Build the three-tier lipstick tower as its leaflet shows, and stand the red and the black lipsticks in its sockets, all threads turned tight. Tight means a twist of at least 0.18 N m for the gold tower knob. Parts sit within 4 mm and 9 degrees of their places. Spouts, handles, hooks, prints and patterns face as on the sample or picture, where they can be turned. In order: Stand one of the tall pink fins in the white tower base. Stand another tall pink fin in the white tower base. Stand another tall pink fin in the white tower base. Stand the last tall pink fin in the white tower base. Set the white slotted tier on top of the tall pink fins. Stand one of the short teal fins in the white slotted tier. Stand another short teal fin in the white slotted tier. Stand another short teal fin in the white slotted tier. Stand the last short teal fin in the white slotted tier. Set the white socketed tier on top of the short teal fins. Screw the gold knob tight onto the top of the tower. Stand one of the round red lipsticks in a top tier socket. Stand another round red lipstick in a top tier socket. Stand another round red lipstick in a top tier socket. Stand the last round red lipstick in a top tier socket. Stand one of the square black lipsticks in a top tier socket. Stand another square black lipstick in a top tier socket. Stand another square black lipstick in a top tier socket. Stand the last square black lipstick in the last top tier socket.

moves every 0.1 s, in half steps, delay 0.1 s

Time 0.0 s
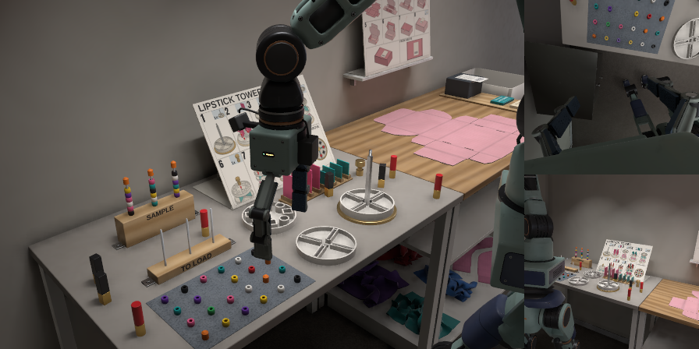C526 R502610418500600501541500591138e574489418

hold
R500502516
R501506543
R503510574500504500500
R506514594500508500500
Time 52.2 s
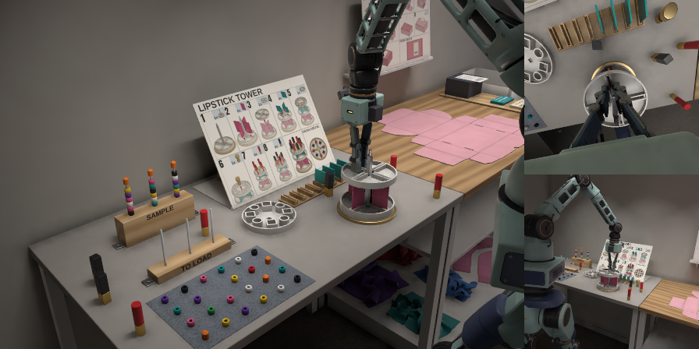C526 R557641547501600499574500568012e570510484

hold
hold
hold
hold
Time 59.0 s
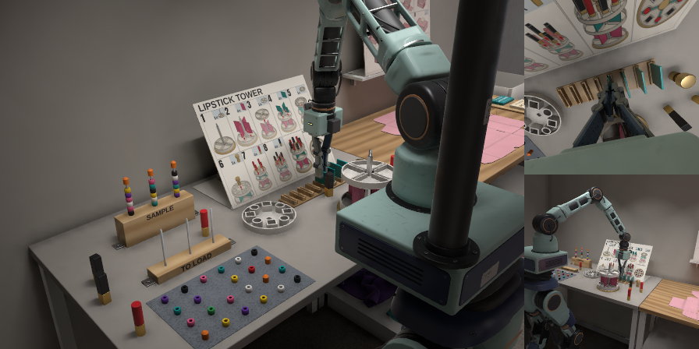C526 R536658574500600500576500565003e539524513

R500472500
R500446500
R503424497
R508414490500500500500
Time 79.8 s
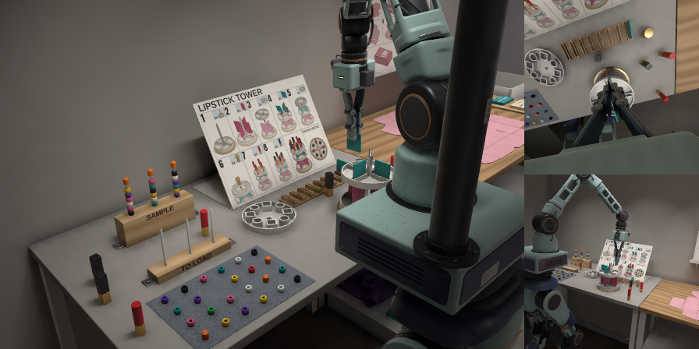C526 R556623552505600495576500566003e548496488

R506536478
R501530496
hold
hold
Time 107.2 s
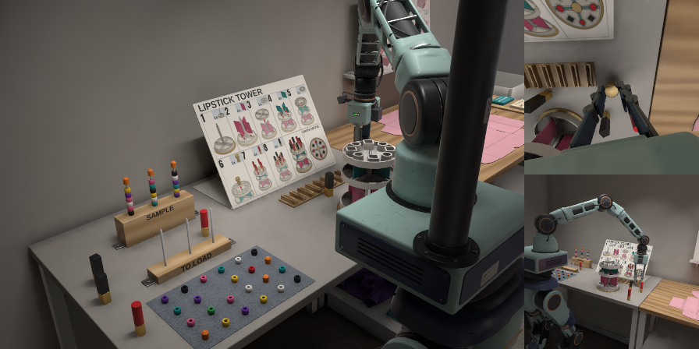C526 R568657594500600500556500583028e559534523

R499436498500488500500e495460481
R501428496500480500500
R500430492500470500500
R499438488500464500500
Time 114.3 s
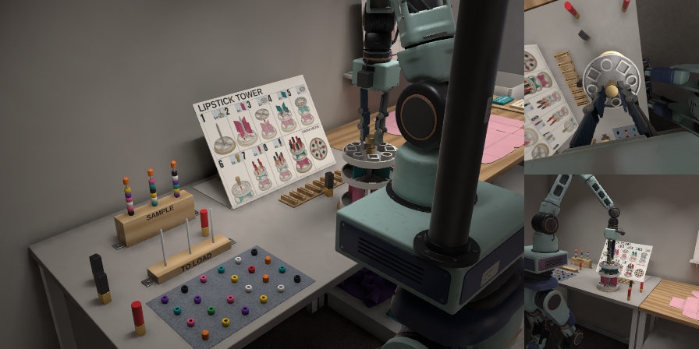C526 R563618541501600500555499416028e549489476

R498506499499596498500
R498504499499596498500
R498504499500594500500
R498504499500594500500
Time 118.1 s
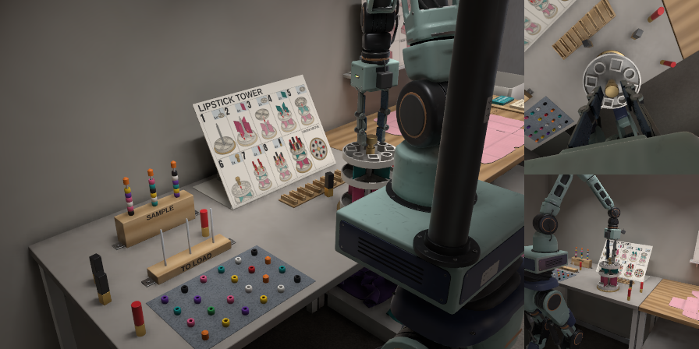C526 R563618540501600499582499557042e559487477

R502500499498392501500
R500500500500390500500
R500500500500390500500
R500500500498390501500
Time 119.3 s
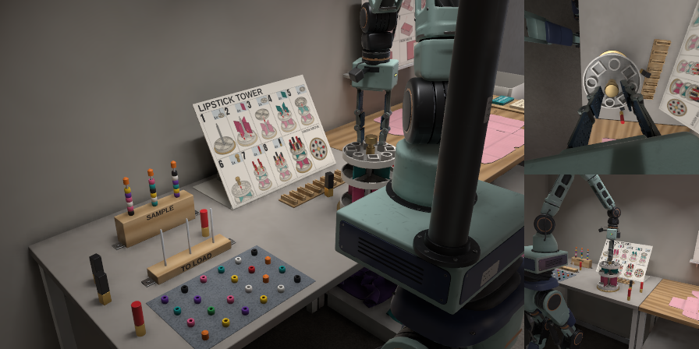C526 R563618540501600499410502544042e569487477

R500500500500500500460
R500500500500500500460
R500500500500502500460
R500500500500502500465
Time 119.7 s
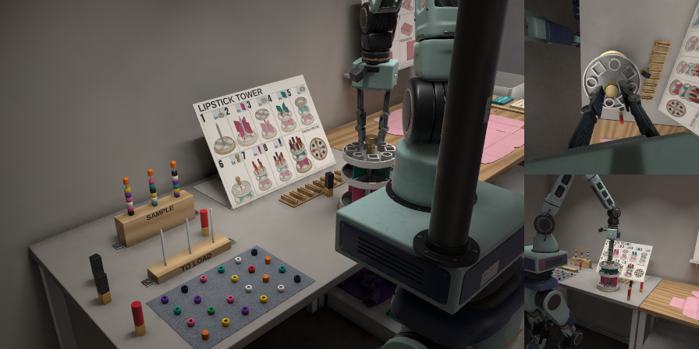C526 R562618540501600499411502545029e569487477

hold
hold
R500500500500516500500
R500500500502558499500
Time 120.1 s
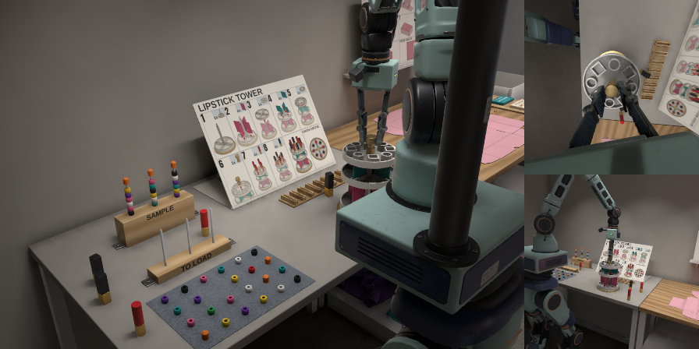C526 R563618540501600499413502549028e568487477

R500500500502594499500
R500500500502606499500
R500500500502612499500
R500500500502610499500
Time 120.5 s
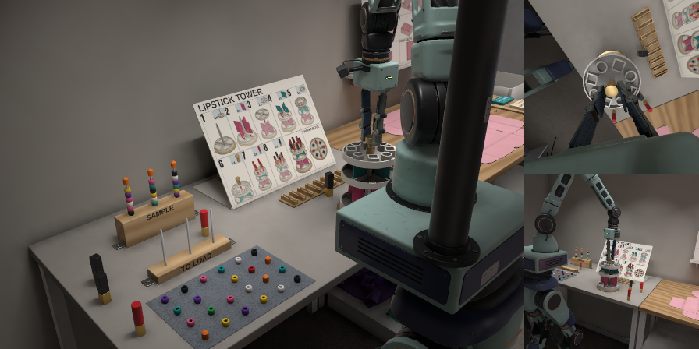C526 R563618540501600499470501595028e565487477

R500500500502610499500
R500502500502608499500
R500502500501608498500
R500502500501608498500
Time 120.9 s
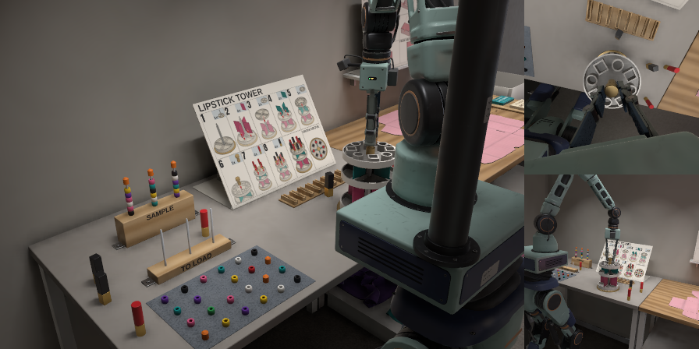C526 R563618540501600499550501587028e561487477

R500502500501610498500
R500502500503610497500
R498502501503598497500
R498502501501570498500
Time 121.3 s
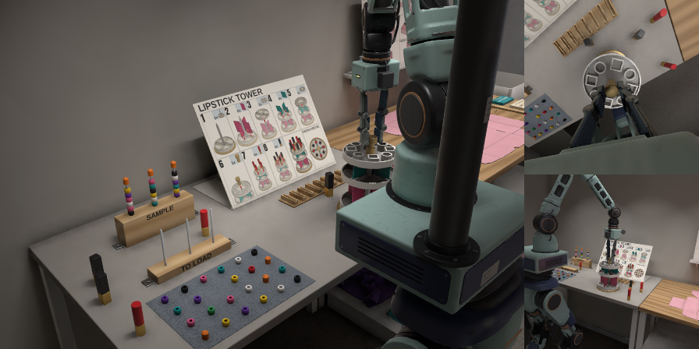C526 R563618540501600499597499526028e557488477

R500502500500548500500
R500502500502536499500
R498502501501534498500
R498502501499536498500
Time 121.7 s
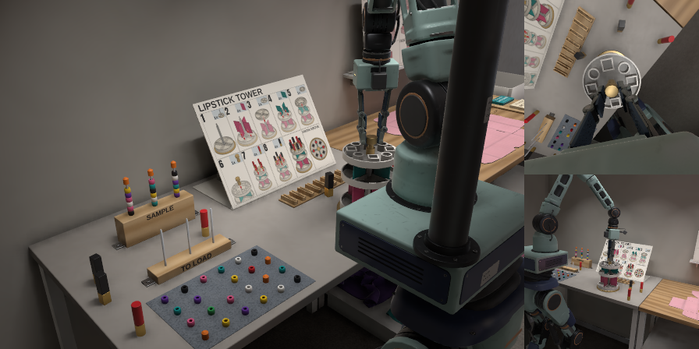C526 R563618540501600500600499494028e556488477

R498502501499548498500
R498502501500576500500
R498502501501598498500
R498502501501608498500e467506499
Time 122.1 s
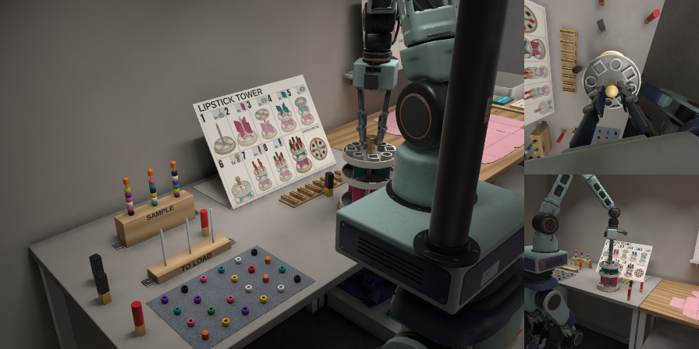C526 R563618540501600499583499444028e553488477

R498502501501610498500
R498502501500610500500
R498502501500598500500
R498502501500572500500
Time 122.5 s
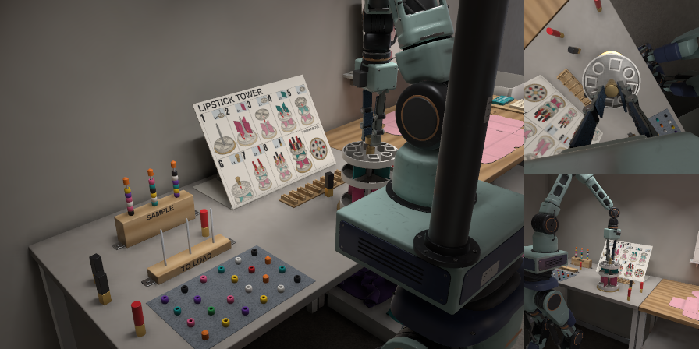C526 R563618541501600499519499402028e546490477

R498502501500548500500
R498502501500538500500
R498502501500534500500
R498502501499536498500
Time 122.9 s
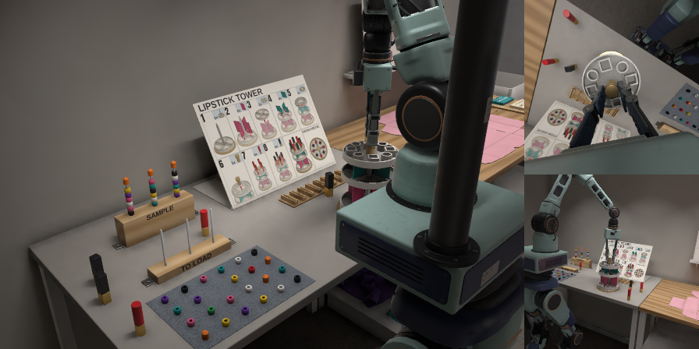C526 R563618541501600499486500401028e544490477

R498502499499546498500
R498504499500574500500
R498504499500600500500
R498504499499610498500
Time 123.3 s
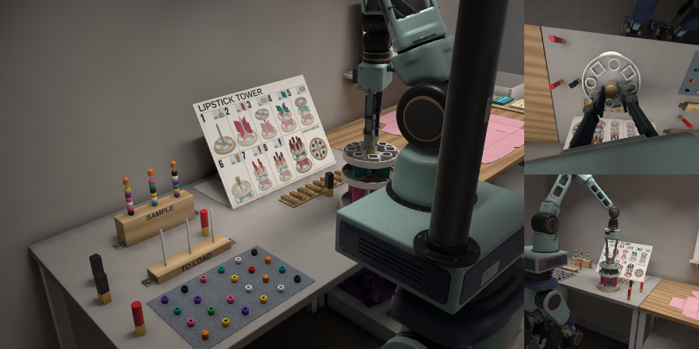C526 R563618541501600499438500422028e539492477

R498504499499592498500
R498504499502550499500
hold
hold
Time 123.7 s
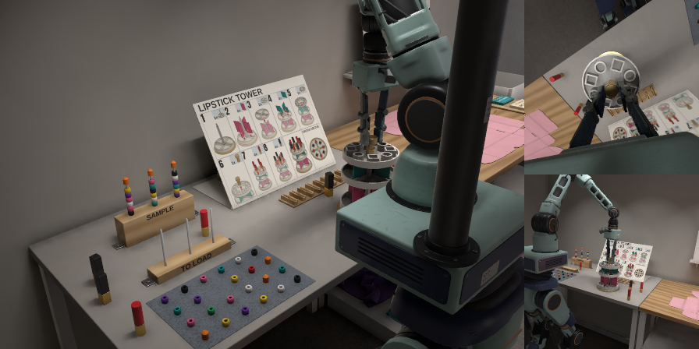C526 R563618541501600500411501455028e534494477

R500500500500500500500
hold
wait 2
R498500501500500500513
hold
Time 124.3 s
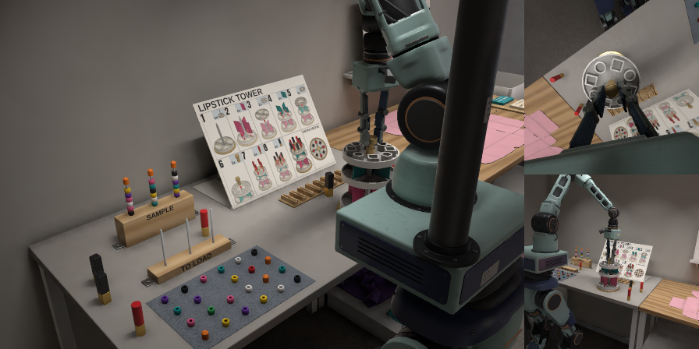C526 R563618541501600500410501456030e534494477

R500500500
hold
R502500499500498500500
R500502500499470498500
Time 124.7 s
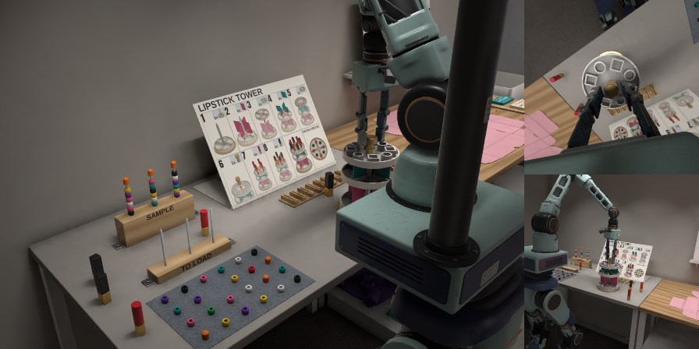C526 R563618541501600500411501455042e535494477

R498502499499426498500
R498502501498398501500
R502500499499392502500
R501500502501390502500
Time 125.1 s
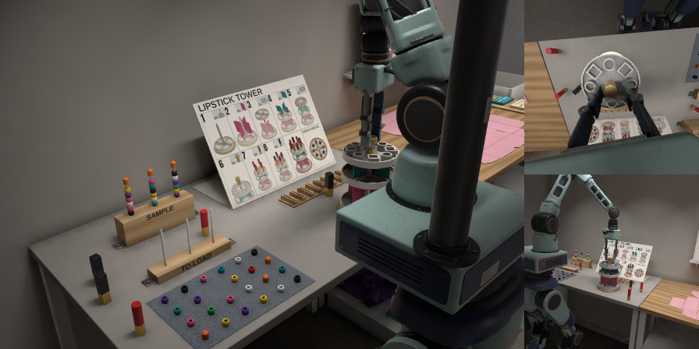C526 R563619541501600499457500410042e541491477

R500500500501390502500
R499498498498392501500
R500498500498392501500
R500500500500390500500
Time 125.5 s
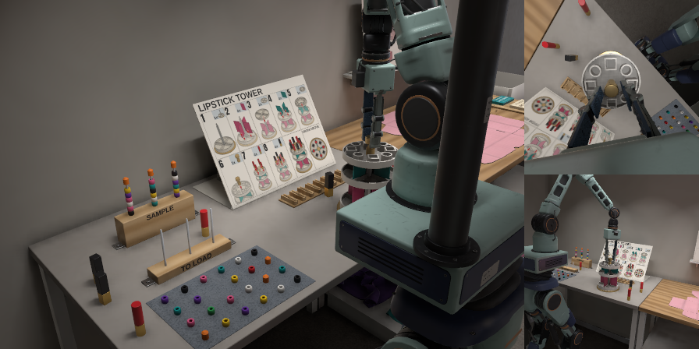C526 R562618540502600499537499407042e548489477

R502500499501390502500
R500500500499392502500
R501500502498390501500
R500500500500388500500
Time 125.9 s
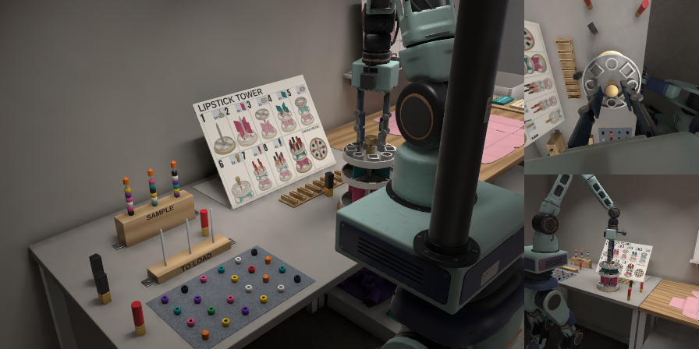C526 R563619541502600499594498465042e553488477

R500500500500392500500
R500500500498392501500
R500500500498390501500
R502498499498392501500
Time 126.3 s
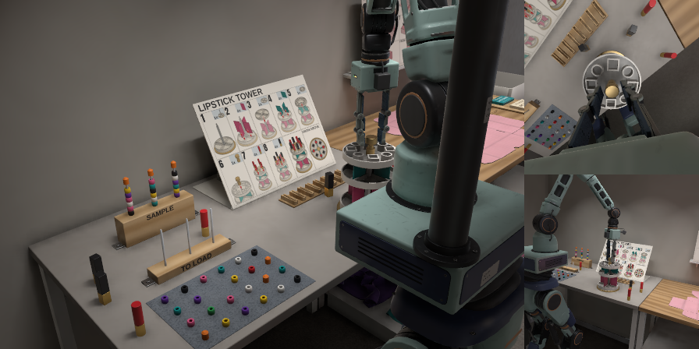C526 R563619541502600500590499545042e558487477

R502498499498392501500
R500500500499390502500
R500502500499390502500
R500500500498392501500
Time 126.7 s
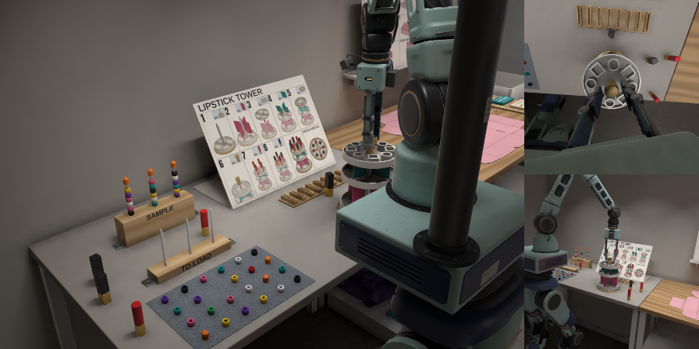C526 R563619540501600499529500596042e562487477

R500500500498390501500
R500500500500392500500
R500500500500390500500
R500500500498390501500
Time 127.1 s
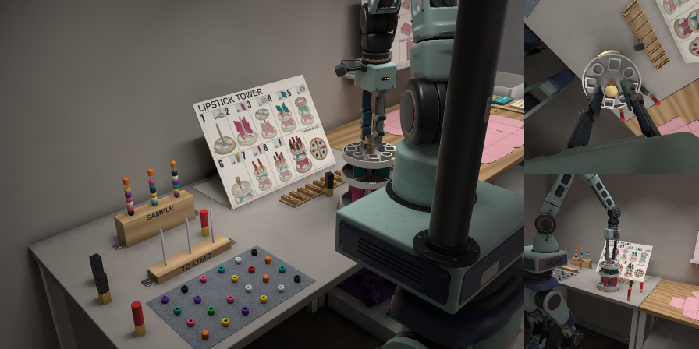C526 R563618541502600500449501586042e566487477

R500500500498392501500
R500500500498420501500
R499500498500462500500
R500500500
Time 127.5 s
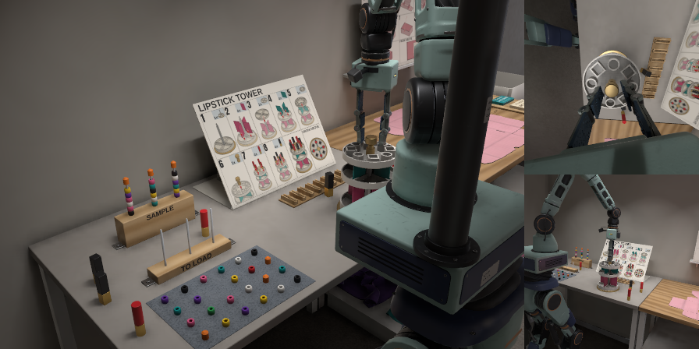C526 R562619540502600500411502545042e569487477

R500500500500500500460
R502500499500500500460
R500500500500500500460
R500500500
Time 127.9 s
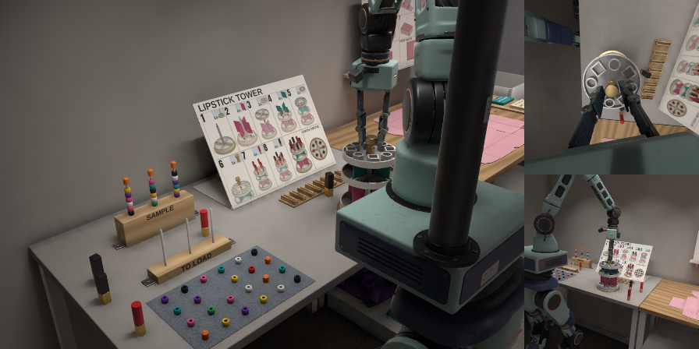C526 R562619540502600500411502545029e569487477

hold
hold
hold
R500500500500530500500
R500500500500574500500
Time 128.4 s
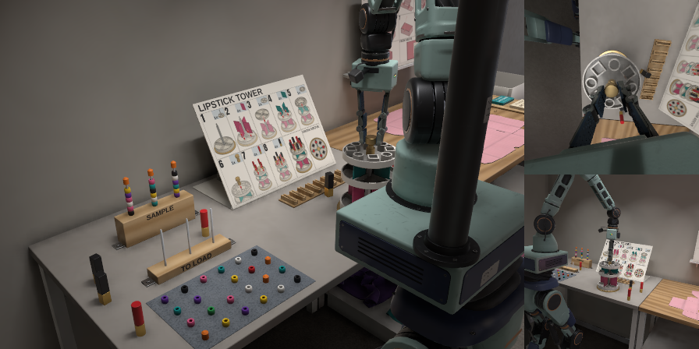C526 R562619540502600500412502547028e568487477

R500500500502600499500
R500500500502608499500
R500500500502608499500
R500500500502610499500
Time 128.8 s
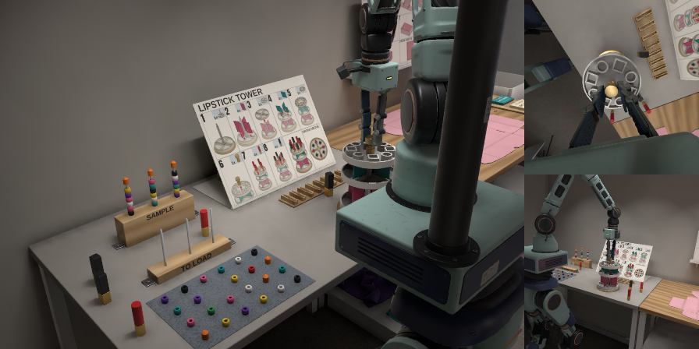C526 R563619540502600499467502594028e565487477

R500500500502610499500
R500500500502608499500
R500500500504610499500
R498500501503610497500
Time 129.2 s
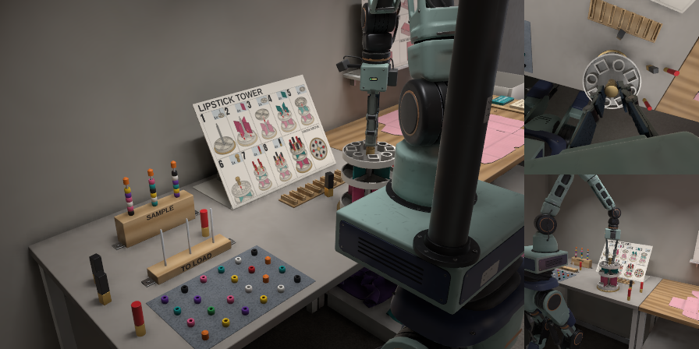C526 R563619540501600499546501589028e561487477

R498500501501610498500
R498502501501612498500
R498502501501608498500
R498502501501608498500
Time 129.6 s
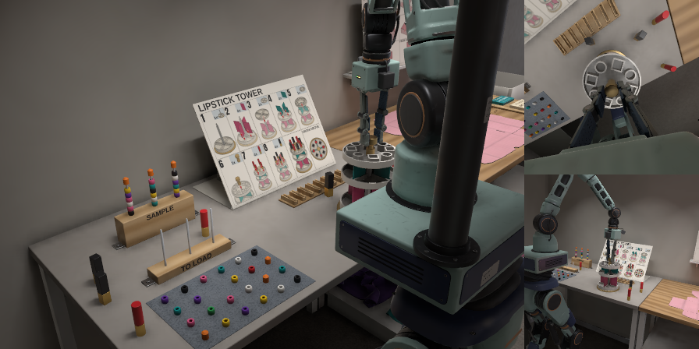C526 R563619540501600499597499526028e557488477

R498502501501610498500
R498502501501608498500
R498502501501610498500
R498502501501612498500e467506499
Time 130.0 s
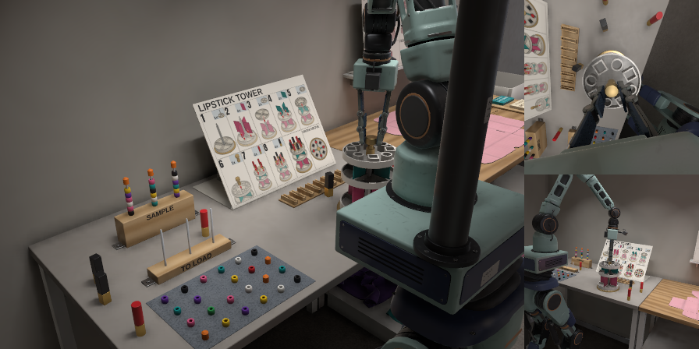C526 R563619540501600499585499448028e553488477

R498502501499610498500
R498502501499608498500
R498502501499592498500
R498502501499562498500
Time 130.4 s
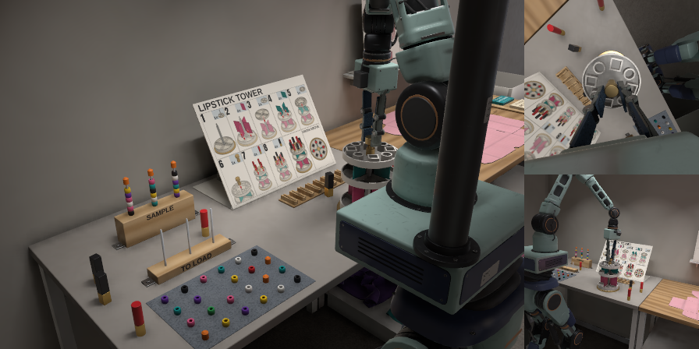C526 R563619540501600500521500402028e546490477

R498502501499542498500
R498502501500536500500
R498502501500536500500
R498502501500536500500
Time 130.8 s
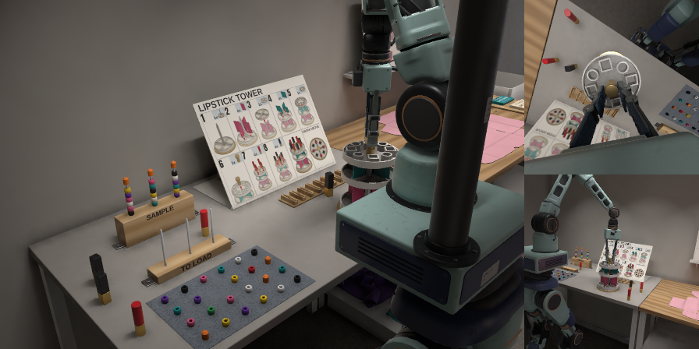C526 R563618541502600500488500401028e544490477

R498502501500554500500
R498504499500584500500
R498504499500584500500
R498504499500560500500
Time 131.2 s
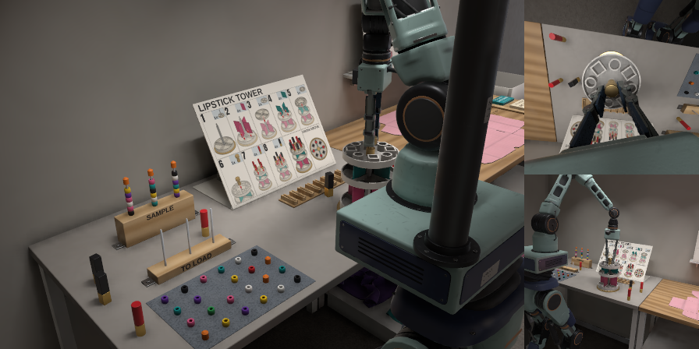C526 R563618541501600499443500418028e539492477

R498504499500544500500
R498504499499536498500
R498504499499536498500
R498504499500536500500
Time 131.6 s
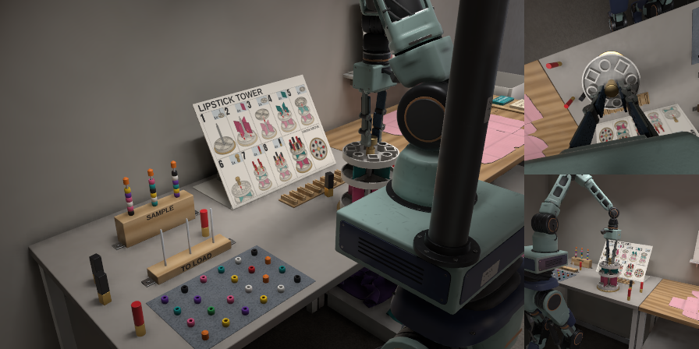C526 R563618541501600499419501441028e536493477

R498504499500526500500
hold
R498504499500502500500
hold
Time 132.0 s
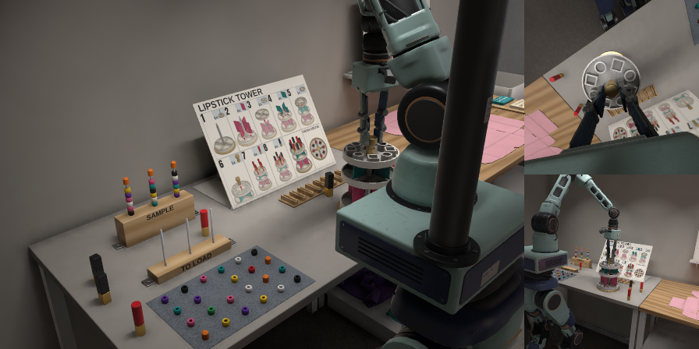C526 R563618541501600499411501455028e535494477

R500500500500500500500
hold
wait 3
R500500500500500500513
hold
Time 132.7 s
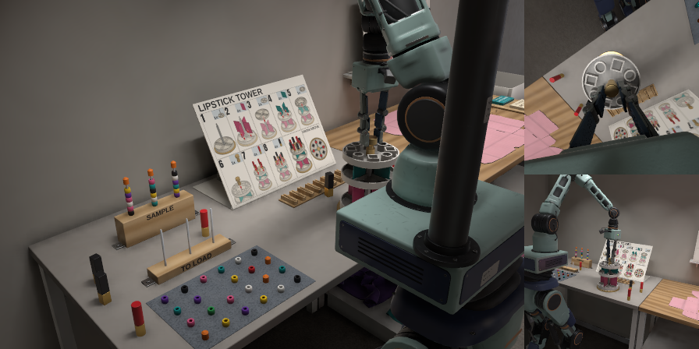C526 R563618541501600499411501455029e535494477

hold
hold
R500502500500478500500
R498502499500434500500
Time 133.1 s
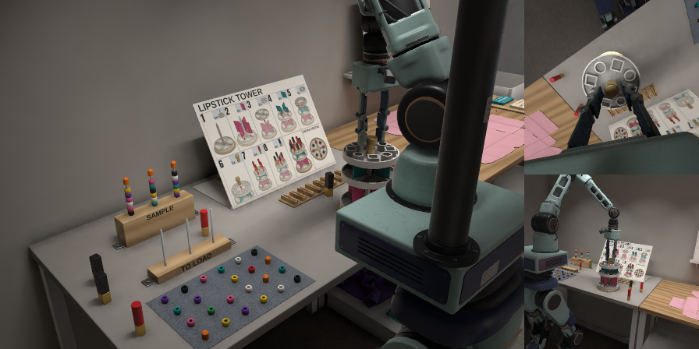C526 R563619541501600499414501450042e535493477

R498502499500402500500
R499500498500392500500
R500500500500390500500
R500500500499390502500
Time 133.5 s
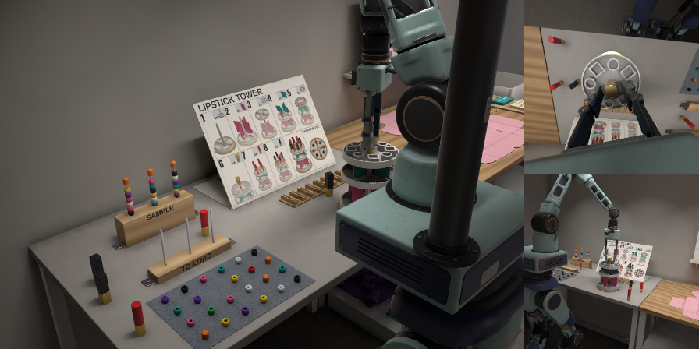C526 R563619540502600500472500404042e543491477

R501498502499390502500
R502498501500392500500
R500500500500390500500
R499500498498392501500
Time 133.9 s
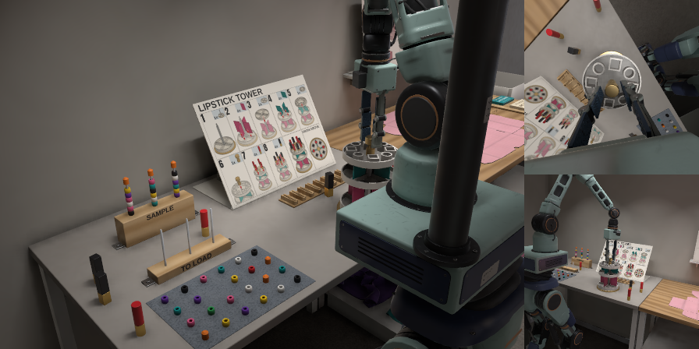C526 R563619540502600500552499415042e549489477

R500500500498392501500
R500500500499390502500
R500500500499392502500
R501500502498392501500
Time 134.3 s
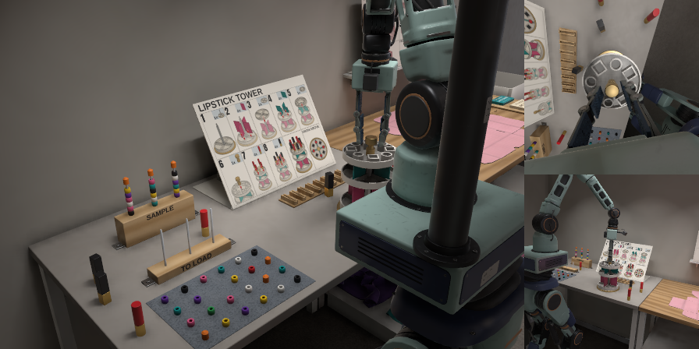C526 R563619540501600499598499480042e555488477

R500500500500390500500
R502500499500390500500
R502498499498390501500
R500500500498390501500
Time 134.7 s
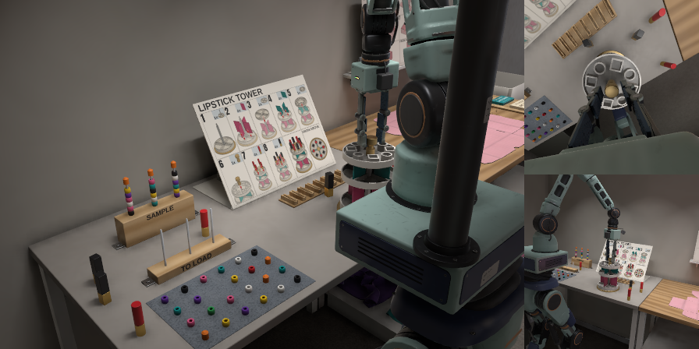C526 R563619540502600500582499558042e559487477

R500500500499390502500
R500500500498392501500
R500500500498392501500
R500500500498390501500
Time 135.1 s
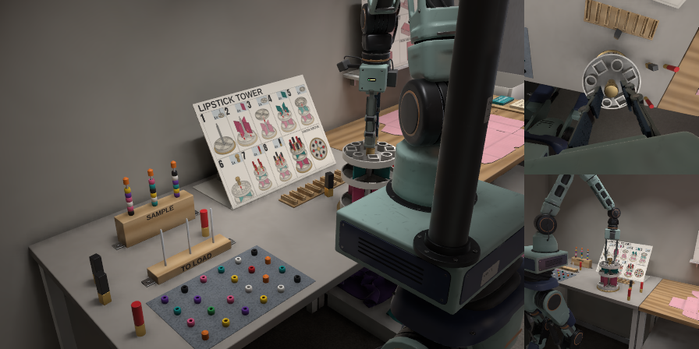C526 R562619541502600499513500599042e563487477

R502500499498390501500
R500500500498390501500
R500500500499392502500
R500500500499392502500
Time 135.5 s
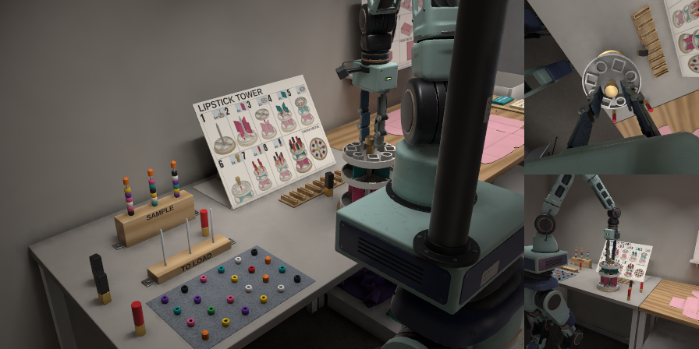C526 R563619541501600499435502576042e567487478

R500500500500414500500
R500500500500456500500
hold
hold
